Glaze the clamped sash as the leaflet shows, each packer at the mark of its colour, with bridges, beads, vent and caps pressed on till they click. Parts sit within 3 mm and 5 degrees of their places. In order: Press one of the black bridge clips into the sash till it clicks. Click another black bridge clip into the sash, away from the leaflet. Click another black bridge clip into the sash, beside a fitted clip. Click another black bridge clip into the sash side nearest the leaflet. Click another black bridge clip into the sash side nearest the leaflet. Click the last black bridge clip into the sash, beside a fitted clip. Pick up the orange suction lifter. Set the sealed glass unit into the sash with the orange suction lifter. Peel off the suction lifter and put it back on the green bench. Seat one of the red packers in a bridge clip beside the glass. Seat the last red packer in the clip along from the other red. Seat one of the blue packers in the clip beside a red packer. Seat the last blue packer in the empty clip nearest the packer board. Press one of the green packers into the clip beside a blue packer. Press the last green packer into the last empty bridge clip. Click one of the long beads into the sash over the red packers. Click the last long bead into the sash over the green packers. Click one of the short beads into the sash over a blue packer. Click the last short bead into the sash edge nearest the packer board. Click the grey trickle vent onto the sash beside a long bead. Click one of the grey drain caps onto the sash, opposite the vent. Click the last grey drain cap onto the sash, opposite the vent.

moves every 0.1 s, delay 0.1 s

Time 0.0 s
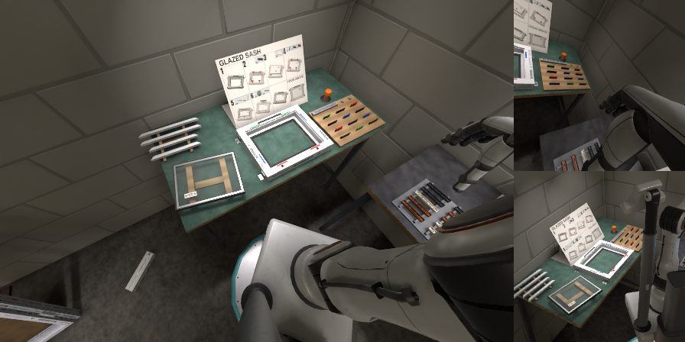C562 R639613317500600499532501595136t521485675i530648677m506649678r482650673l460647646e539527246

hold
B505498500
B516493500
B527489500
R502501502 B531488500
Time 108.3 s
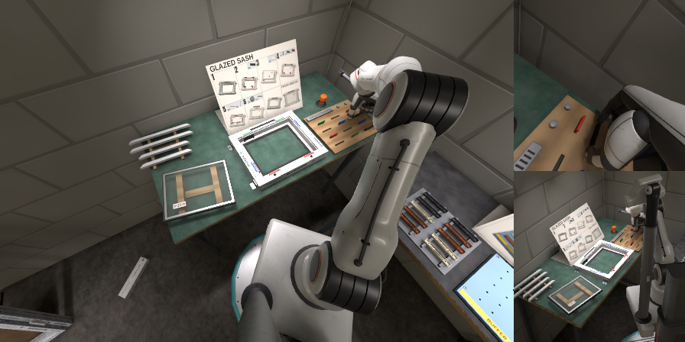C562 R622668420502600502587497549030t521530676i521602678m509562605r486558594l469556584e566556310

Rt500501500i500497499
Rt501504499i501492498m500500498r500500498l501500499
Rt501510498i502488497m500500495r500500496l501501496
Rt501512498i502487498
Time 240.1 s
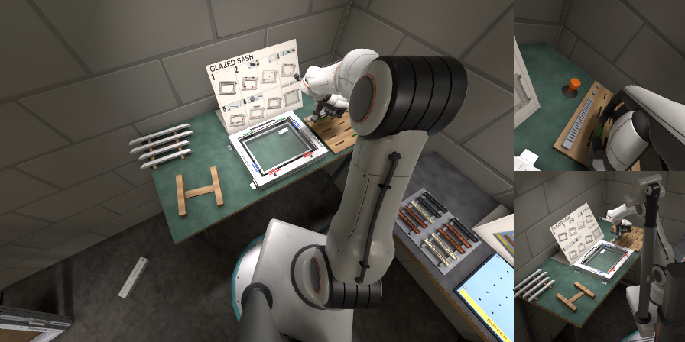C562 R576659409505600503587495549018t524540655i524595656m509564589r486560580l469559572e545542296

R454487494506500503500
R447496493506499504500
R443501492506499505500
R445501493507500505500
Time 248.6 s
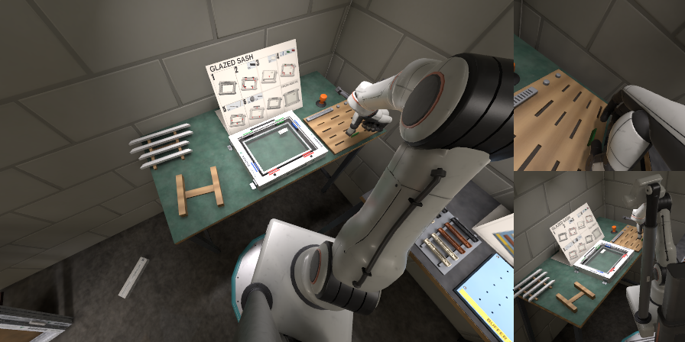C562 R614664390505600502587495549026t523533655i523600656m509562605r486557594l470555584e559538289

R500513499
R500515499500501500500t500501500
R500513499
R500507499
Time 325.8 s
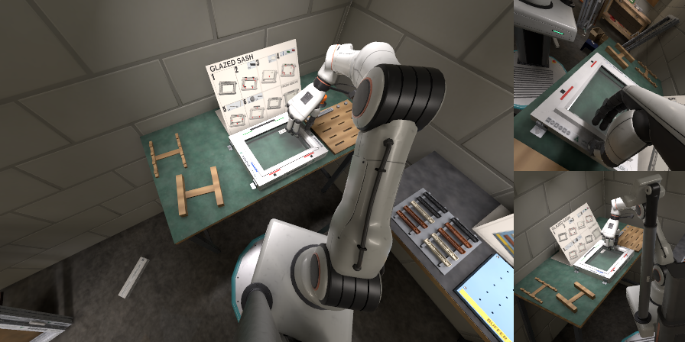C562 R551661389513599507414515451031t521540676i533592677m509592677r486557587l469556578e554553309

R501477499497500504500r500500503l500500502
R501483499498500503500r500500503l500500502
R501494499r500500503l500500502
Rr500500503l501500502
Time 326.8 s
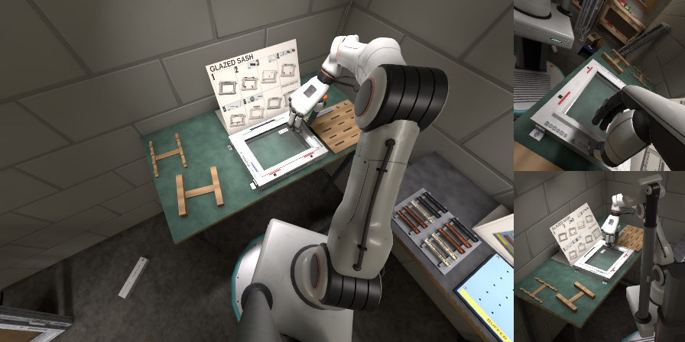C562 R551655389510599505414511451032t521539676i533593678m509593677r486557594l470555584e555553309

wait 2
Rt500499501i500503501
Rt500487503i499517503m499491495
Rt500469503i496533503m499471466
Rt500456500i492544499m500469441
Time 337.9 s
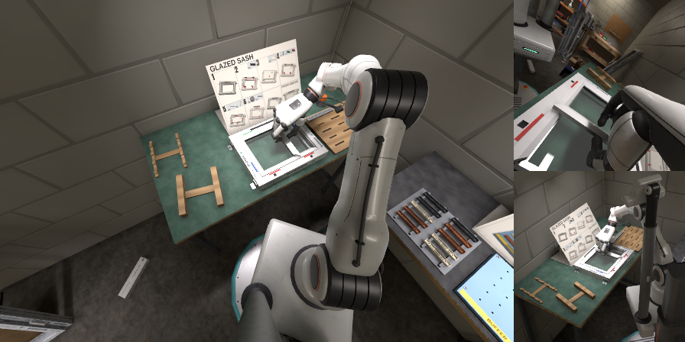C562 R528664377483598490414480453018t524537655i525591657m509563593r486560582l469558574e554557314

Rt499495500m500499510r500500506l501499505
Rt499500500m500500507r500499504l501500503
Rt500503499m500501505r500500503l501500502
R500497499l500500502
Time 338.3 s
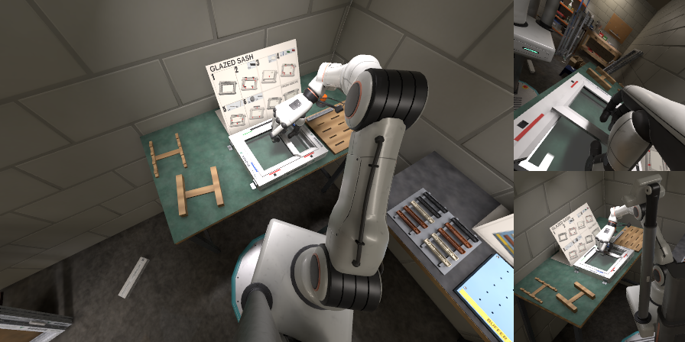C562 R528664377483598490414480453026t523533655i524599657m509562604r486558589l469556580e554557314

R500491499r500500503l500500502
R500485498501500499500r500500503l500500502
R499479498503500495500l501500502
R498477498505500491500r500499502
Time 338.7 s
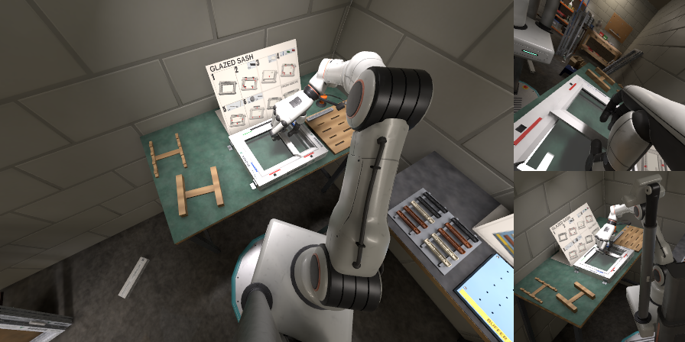C562 R528659377486599492413484453024t524534654i524599657m509562605r486558593l469556583e552554310

R498478498506500488500l501499501
R499482497506500488500l501499501
R499489498504500493500
hold
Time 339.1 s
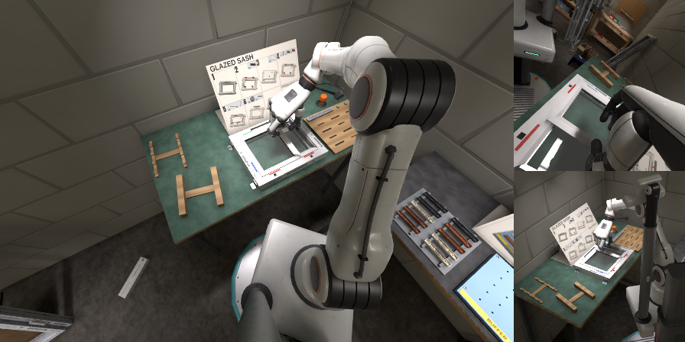C562 R528651377502600500412501452024t524535654i524599657m509562605r486557594l470555584e549546303

hold
hold
hold
Rt500496506i499506508m499500508
Rt500482518i501523519m498505532
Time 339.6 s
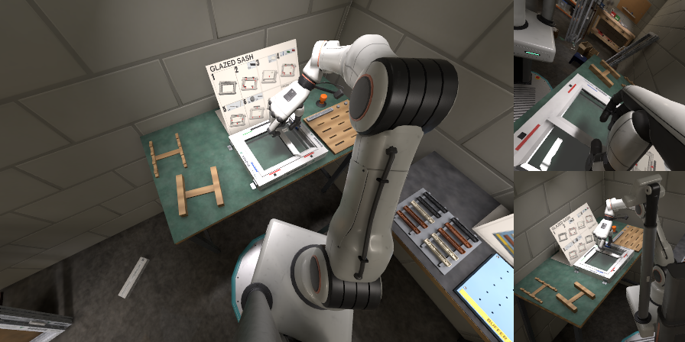C562 R528651377502600499412501452026t524534656i524600659m509562607r486557594l470555584e548546302

Rt502463522i504539520m498536561
Rt502460514i506536511m500571562
Rt498469503i507520502m502579537
Ri507510498m502544510
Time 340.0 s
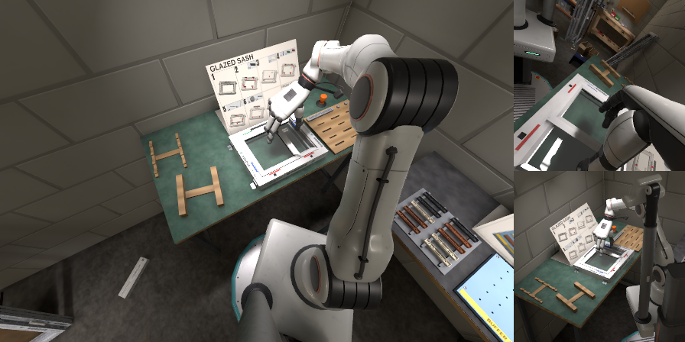C562 R528652377502600499412501452124t525490677i529644678m508627679r486557594l470555584e548546302

Rt497494498m501522499
hold
hold
R505495500499500504500t500508502i500497501m500495500
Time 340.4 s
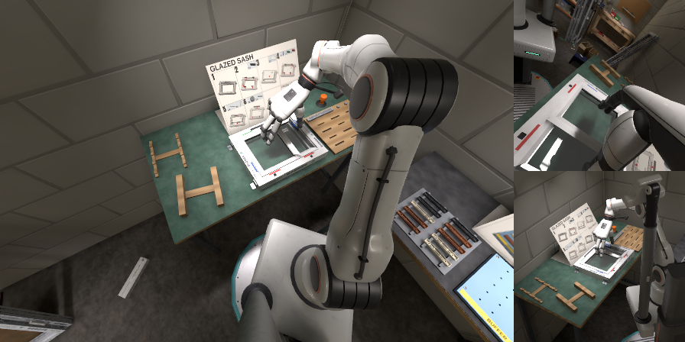C562 R528651377502600499412501452136t522484675i534647678m509649678r486557594l470555584e549546302

R509491500497500508500t500514502i500491501m500488500
R511495500496500509500t500517501i500489500m500488500
R509501500496500508500i500491499m500488500
R505503500t500510499i500492499m500488500
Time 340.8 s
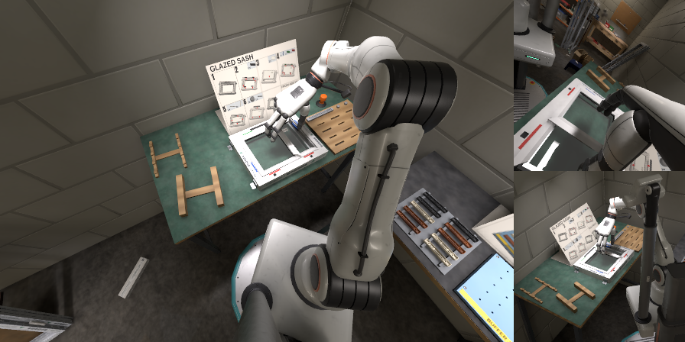C562 R531650378490599495413488452112t522502677i534635678m509635678r486557594l470555584e553550306

Rt500511500i500489500m500488500
Rt500515500i500488500m500488500
Rt500513500i500488500m500488500
Rt500510500i500488500m500488500
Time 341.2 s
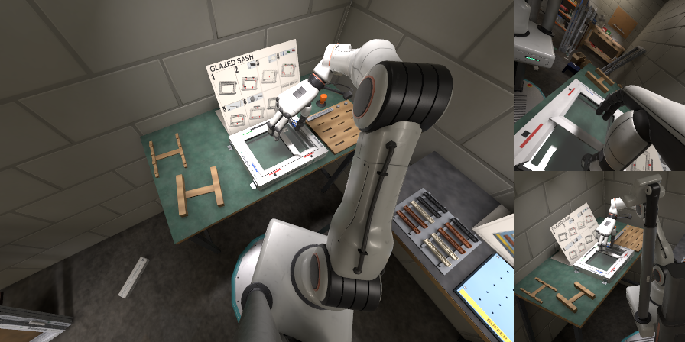C562 R531650378489599494413487453081t522517676i534621678m509619678r486557594l470555584e553550307

Rt500509500i500488500m500488500
Rt500509500i500488500m500488500
Rt500509500i500488500m500488500
Rt500509500i500488500m500488500
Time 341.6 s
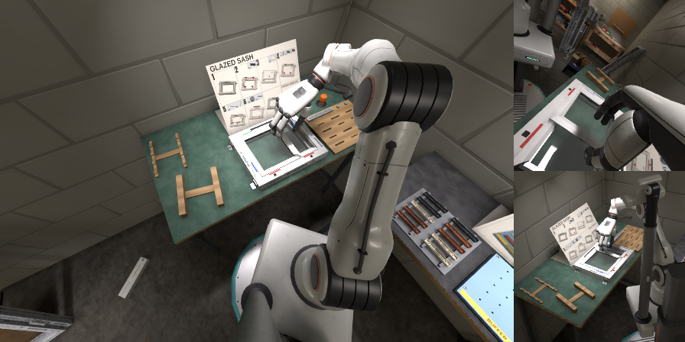C562 R531650378489599494413487453055t522528676i534605678m509604678r486557594l470555584e553550307

Rt500509500i500488500m500490500
R501504498t500509500i500495500m500495500
R500513498500501500500t500502500i500495500m500497500
R500520499t500503500i500498500
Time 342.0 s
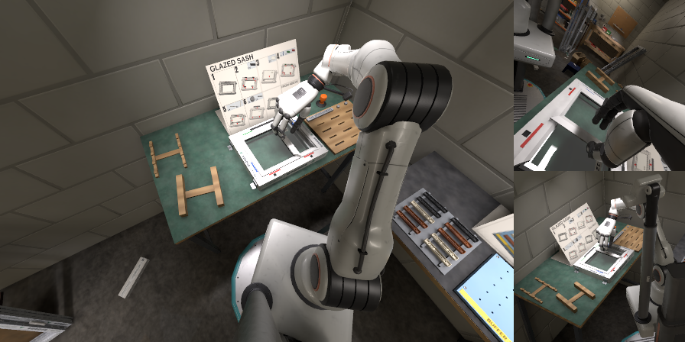C562 R531653378489599494413487453036t522538677i534595678m509594678r486557594l470555584e553551307

R500521499t500501500
R500515499t500506499i500497499m500497499r500501498l500500498
R501505499t500504500i500495500m500495500r500501500l500500501
Rt500508500i500490500m500490500l500500501
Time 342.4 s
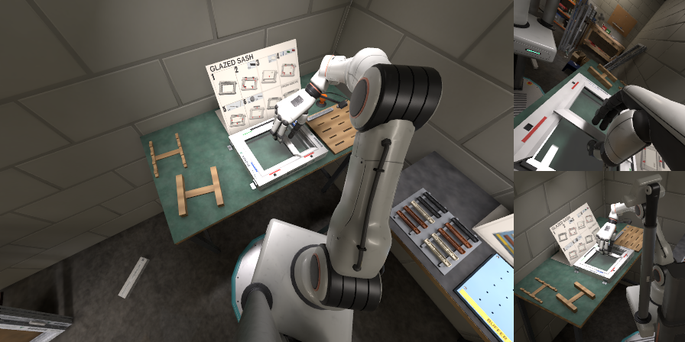C562 R531660378489599494412487453028t522541676i534591678m509591678r486557593l470555583e553553310

Ri500494500m500499500r500500501
R500499499t500505499i499498499m500498499r500500499l500500499
Rt500509497i499498498m500497498r500500496l501500496
Rt501512496i499495498m500494498l501501496
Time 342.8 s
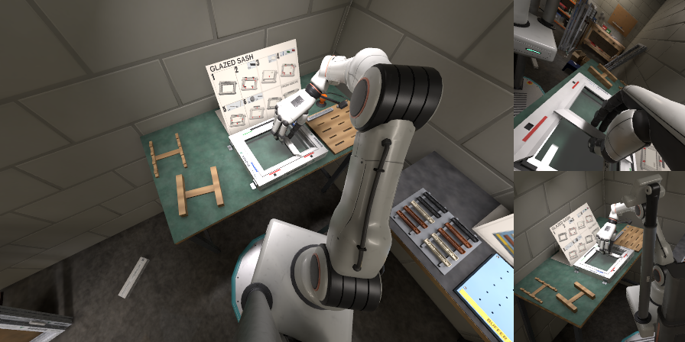C562 R531660378489599494412487453019t522546676i533587678m509587677r486558592l470555583e553553310

Rr500500496l501501496
Rt501511497i499493498m500494498r500500496l501501496
Rm500493498r500500496
R501491499r500501496l501501497
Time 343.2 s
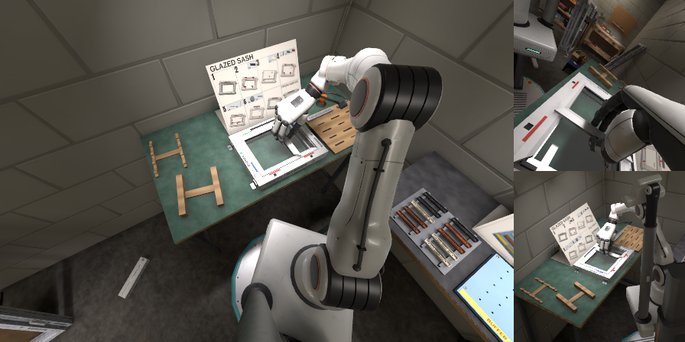C562 R531660378489599494412487453018t522547675i533587678m509587677r486557587l470557578e553553310

R502477499501501499500i499493498r500501496l500501497
R512471505504500494500
R527478513508499485500r499501496l500501497
R536491519511498479500
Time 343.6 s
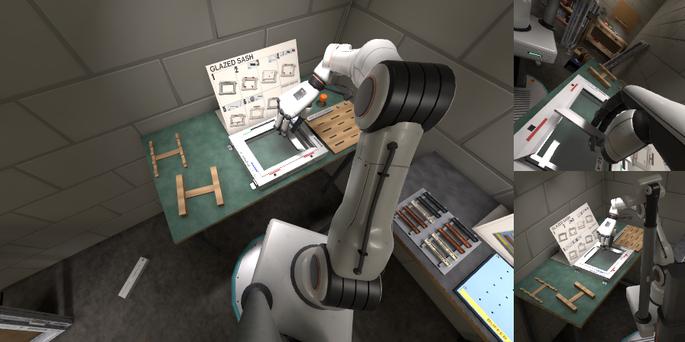C562 R537651381500600500412500453017t522547676i534586677m509586678r486558583l470558575e553548305

R538504520512498478500
R529514515509499483500m499493497r500502498l500501499
R514521507505499491500
R504518502
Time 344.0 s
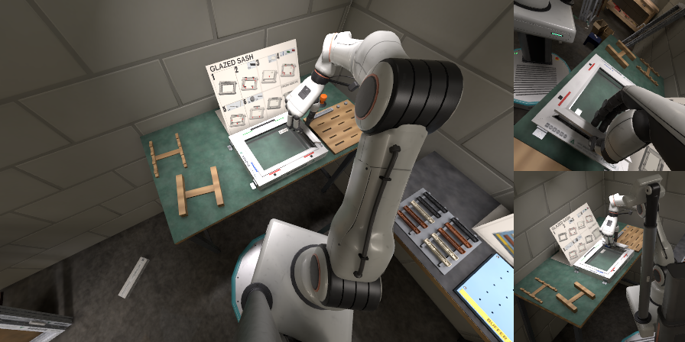C562 R551656388523596512416526453017t522547676i534586677m509586678r486560580l469559573e551548304

R501509499
hold
hold
hold
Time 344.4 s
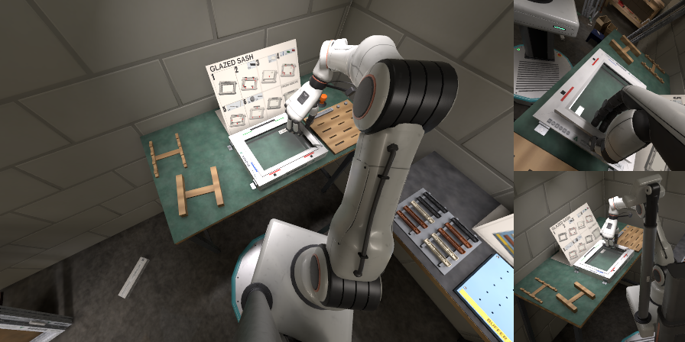C562 R551658389524596513416527453017t522547676i534586677m509586678r486560580l469559573e551548304

R501503499501499501500
R501506499501498502500
R501508499
R500507499
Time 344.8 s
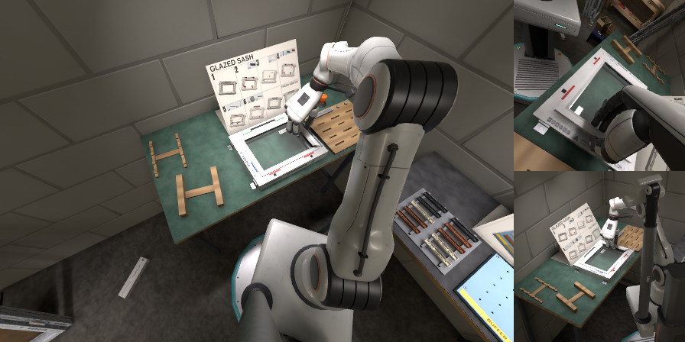C562 R551661389522597514417526451017t522547676i534586677m509586678r486560580l469559573e552549305

R498504497
R497501497
R498500497
R499500498500500501500
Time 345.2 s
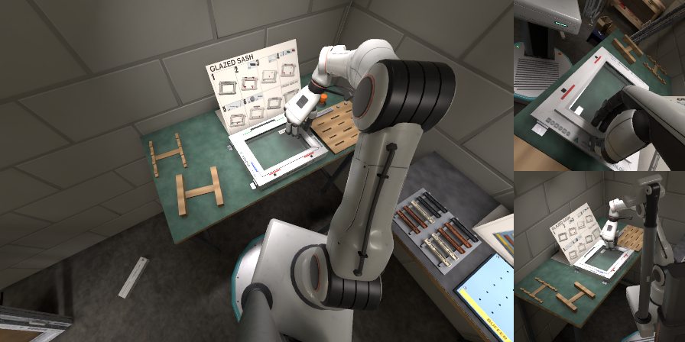C562 R550662388522596515417526451017t522547676i533586677m509586677r486560580l469559573e551548305

hold
hold
R502498500497500506500
R503497501494500511500
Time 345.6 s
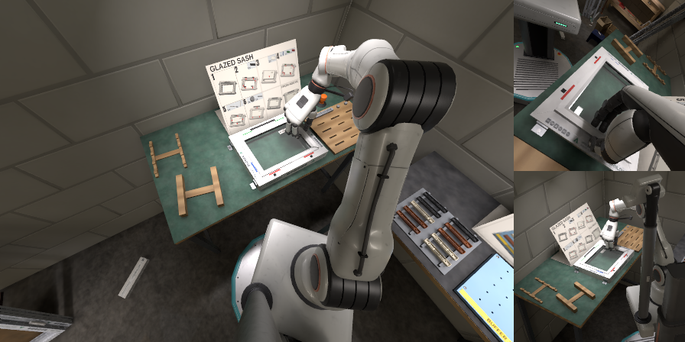C562 R550662388518597513416522451018t522546676i533585677m509585677r486560580l469559573e552550306

R503498501496500508500
hold
hold
R500500498499500500500
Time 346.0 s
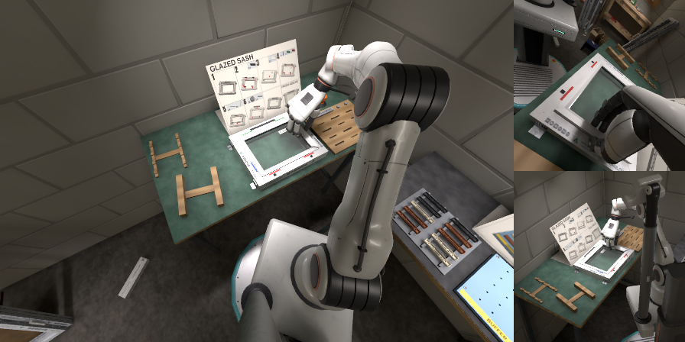C562 R550661388512599509414515450017t522546676i533586677m509585677r486560580l469559573e554552309

R500500498499499499500
R500500498499499499500i499495499m500494497r500501499
hold
hold
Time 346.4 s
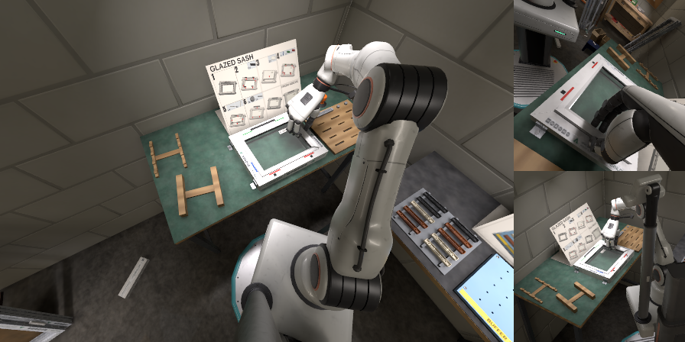C562 R550661388513599508415515449017t522546676i533586678m509585677r486561580l469559573e554552309

hold
Rt501509498i500496499m500496498
R501500499499500500500t500503499i500499499m500498499
Rt500499500i500501500m500501500
Rt500499500i500501500m500501500
Rt500498500i500502500m500502500
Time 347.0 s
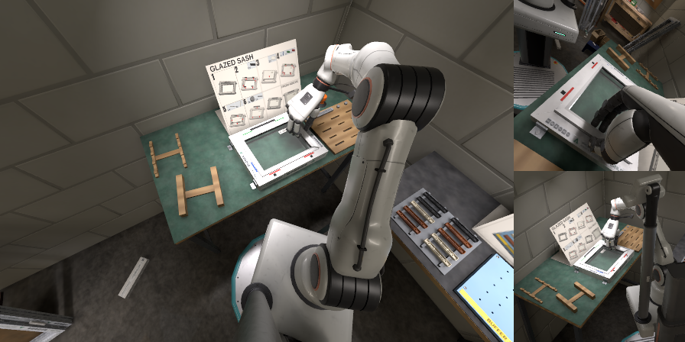C562 R550661388513599507415515449020t522545676i533587678m509586677r486561579l469559573e554553309

Rt500497500i500503500m500502500
Rt500496500i500504500m500504500
Rt500495500m500503500
hold
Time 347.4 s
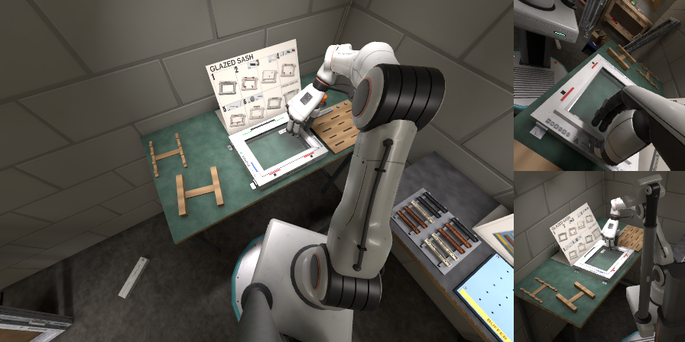C562 R550661388513599507415515449026t522543676i533590678m509589677r486561579l469559573e554553309

R500499499
R500498499501501500500
R500495499503502496500
R499492499505502492500t500501501i500501500m500502500r500498506l501497504
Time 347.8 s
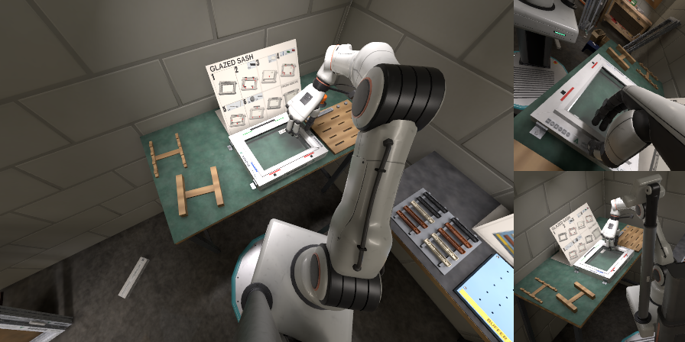C562 R550661388514599508415516450029t521540676i533591678m509590677r486561579l469559573e553552308

R494490497r500498505l501496505
R490492493500500499500i500501500r500497510l501498507
R489497492499500502500t500499500i500501500l500499504
R490501493499500502500t500499500r499500505
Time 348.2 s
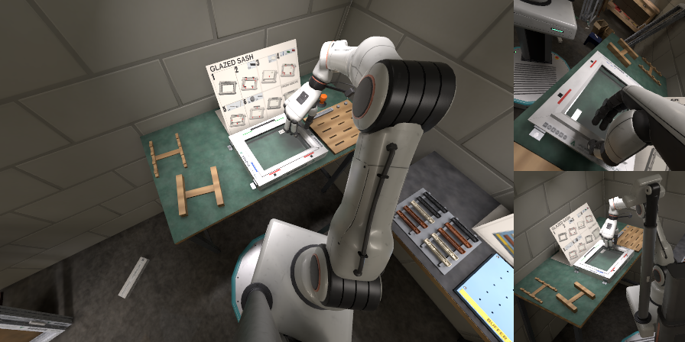C562 R547658387520597511415523452030t522541676i534592678m509592677r486558588l470556579e551548304

R494505495m500501500r500500503l500500502
R498507498r500500503l501500502
R500508498l501500502
R501510498l501500503
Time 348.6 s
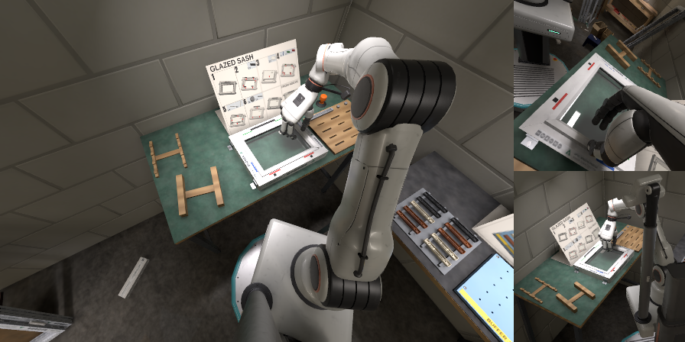C562 R545660386519598511415522452032t522539676i534593678m509593677r486557593l469556582e550548304

R501510499
R501510499t500502500
hold
hold
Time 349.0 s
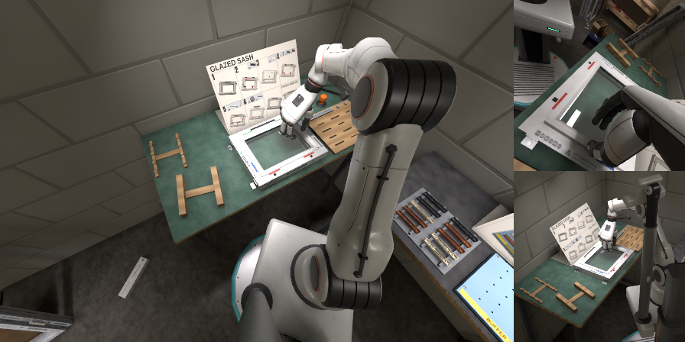C562 R545660386520597512415523453033t522539676i534593678m509593677r486558593l470556584e550547304

R504499500497499504500
R508489502496499506500t499502501
R515486507496500507500
R519488508495501508500
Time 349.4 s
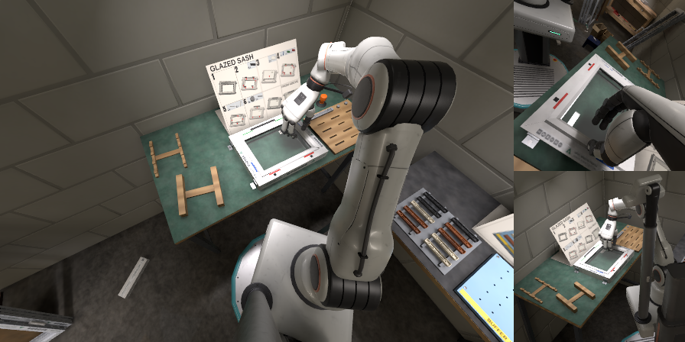C562 R547657386515598509415518451031t521540677i534593678m509593677r486558593l470556584e553550306

R513494505t500499499
R505498501499500502500t500499499
R500499499r500500501
hold
